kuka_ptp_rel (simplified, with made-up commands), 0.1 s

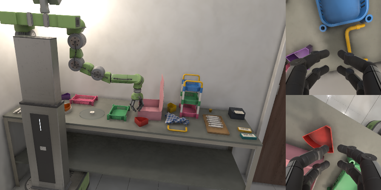R joints 81 -4 59 35 145 109 -56, 147 -645 897, 0 0 -100, -49 87 0, 16, tips 18 -16 147, 18 16 147, -18 16 146, -18 -16 146. L joints 9 3 29 69 45 -127 -69, 511 267 906, 0 0 -100, 25 97 0, 15, tips 18 15 147, 18 -16 146, -18 -16 146, -18 16 146. Torso joints 835. Base. Camera -1467 -865 1635, 93 10 -35, 13 -99 5

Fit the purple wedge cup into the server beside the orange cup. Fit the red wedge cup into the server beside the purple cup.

R: PTP_REL {A1 0.08, A2 1.67, A3 -3.08, A4 -0.88, A5 1.43, A6 -3.02, A7 -0.02}
R: GRIP(15.8)
L: PTP_REL {A1 -2.47, A2 0.63, A3 -0.03, A4 -0.88, A5 -0.32, A6 0.47, A7 1.49}
L: GRIP(15.3)
